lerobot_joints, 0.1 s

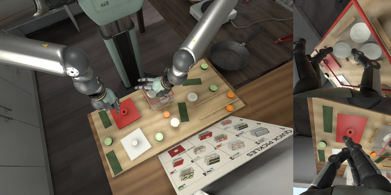R joints 115 43 -125 118 -67 8 56, 464 -227 163, -1 0 -100, -27 96 0, 0, tips 0 26 136, 23 10 156, 0 34 156, -23 9 155. L joints 87 20 -110 92 -56 23 28, 432 -10 70, -36 -34 -87, 62 61 -49, 47, tips 0 33 145, 23 -92 137, 0 -32 147, -23 -92 137. Torso joints 805. Base. Camera 777 -138 761, -43 11 -90, 44 89 -10
{"right_j1.pos": 115.4, "right_j2.pos": 42.7, "right_j3.pos": -124.8, "right_j4.pos": 118.3, "right_j5.pos": -66.6, "right_j6.pos": 8.5, "right_j7.pos": 56.2, "right_grip.pos": 0, "right_thumb_x.pos": 0.0, "right_thumb_y.pos": 26.1, "right_thumb_z.pos": 135.6, "right_index_x.pos": 23.0, "right_index_y.pos": 9.6, "right_index_z.pos": 155.6, "right_middle_x.pos": 0.0, "right_middle_y.pos": 34.2, "right_middle_z.pos": 155.7, "right_ring_x.pos": -23.0, "right_ring_y.pos": 9.1, "right_ring_z.pos": 155.2, "left_j1.pos": 86.9, "left_j2.pos": 20.5, "left_j3.pos": -109.8, "left_j4.pos": 92.3, "left_j5.pos": -56.0, "left_j6.pos": 22.7, "left_j7.pos": 28.4, "left_grip.pos": 37, "left_thumb_x.pos": 0.0, "left_thumb_y.pos": 33.3, "left_thumb_z.pos": 144.7, "left_index_x.pos": 23.0, "left_index_y.pos": -91.8, "left_index_z.pos": 136.9, "left_middle_x.pos": 0.0, "left_middle_y.pos": -31.6, "left_middle_z.pos": 146.8, "left_ring_x.pos": -23.0, "left_ring_y.pos": -91.8, "left_ring_z.pos": 136.9, "t1.pos": 805.5, "forward.pos": 0.0, "left.pos": 0.0, "turn_left.pos": 0.0}

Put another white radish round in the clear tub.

{"right_j1.pos": 115.4, "right_j2.pos": 42.7, "right_j3.pos": -124.8, "right_j4.pos": 118.3, "right_j5.pos": -66.6, "right_j6.pos": 8.5, "right_j7.pos": 56.3, "right_grip.pos": 0, "right_thumb_x.pos": 0.0, "right_thumb_y.pos": 31.7, "right_thumb_z.pos": 130.9, "right_index_x.pos": 23.0, "right_index_y.pos": 9.5, "right_index_z.pos": 155.6, "right_middle_x.pos": 0.0, "right_middle_y.pos": 22.1, "right_middle_z.pos": 155.0, "right_ring_x.pos": -23.0, "right_ring_y.pos": 9.2, "right_ring_z.pos": 155.2, "left_j1.pos": 86.6, "left_j2.pos": 20.6, "left_j3.pos": -109.8, "left_j4.pos": 92.6, "left_j5.pos": -55.8, "left_j6.pos": 22.3, "left_j7.pos": 28.7, "left_grip.pos": 26, "left_thumb_x.pos": 0.0, "left_thumb_y.pos": 29.0, "left_thumb_z.pos": 144.0, "left_index_x.pos": 23.0, "left_index_y.pos": -91.4, "left_index_z.pos": 137.1, "left_middle_x.pos": 0.0, "left_middle_y.pos": -25.7, "left_middle_z.pos": 145.8, "left_ring_x.pos": -23.0, "left_ring_y.pos": -91.4, "left_ring_z.pos": 137.1, "t1.pos": 805.4, "forward.pos": 0.0, "left.pos": 0.0, "turn_left.pos": 0.0}
